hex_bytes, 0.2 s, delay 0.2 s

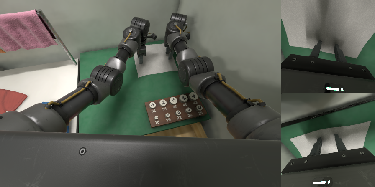R 180 556 584, 0 100 0, 20 0 -98, 42. L -3 556 546, -1 100 0, 20 0 -98, 42. Base. Camera 1373, 0 88 48, 100 0 0

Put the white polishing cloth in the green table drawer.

8008008008008008009DB8008008008008008009E3800800800
